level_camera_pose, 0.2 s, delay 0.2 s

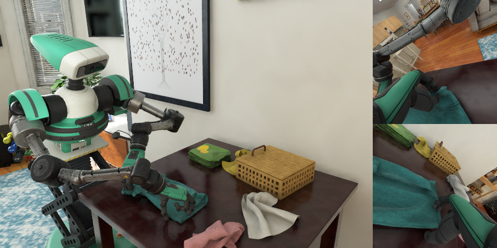R -48 596 833, 5 100 0, 93 -5 37, 60, tips 15 9 124, 24 84 125, 6 84 125, -10 40 66, -21 39 59. L -225 560 959, -1 100 -8, 20 8 98, 1, tips 16 -41 123, 24 -56 125, 6 -56 124, -10 -43 56, -22 -41 51. Camera 1352, -1 32 95, 100 3 0
R488649458505600500593495537060t500500500i500500500m500500500r500500500l500500500 L444640490499600492520508598001t500500500i500500500m500500500r500500500l500500500

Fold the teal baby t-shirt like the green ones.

R488650458505600501593495537058t501502500 L448635493496599488524513596001t500489496i498507498m500506497l501501500
